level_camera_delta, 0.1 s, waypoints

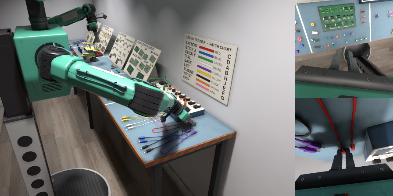R 239 647 1016, 66 71 23, -32 -1 95, 10. L -345 325 1556, 22 97 -12, 12 -15 -98, 19. Base. Camera 669, 0 44 90, 100 0 0

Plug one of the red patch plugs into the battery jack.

R481457494500500500491 L500500500 B500500500
